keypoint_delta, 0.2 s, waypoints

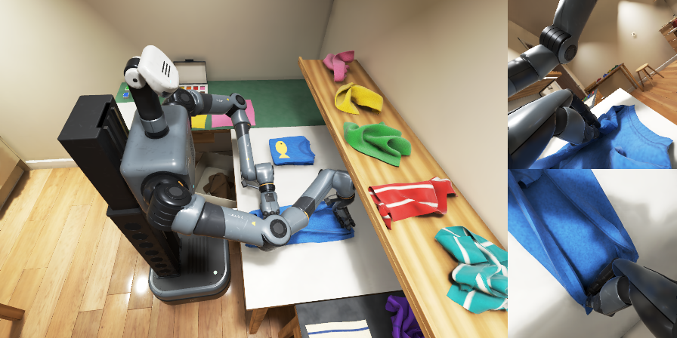R 417 883 446, 41 59 -70, -8 79 61, 0, tips 15 42 123, 24 52 125, 6 54 125, -13 48 121. L 99 882 438, 9 84 -53, -15 54 83, 0, tips 15 -42 124, 24 -53 125, 6 -51 125, -13 -48 121. Base. Camera 1721, 4 77 64, 100 -5 0

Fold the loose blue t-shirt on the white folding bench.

R500500500500497497500504502t502492500i501509500m500507499r499512500 L500500500499502504501497496t502508499i501491499m500489499r499486501 B500500500
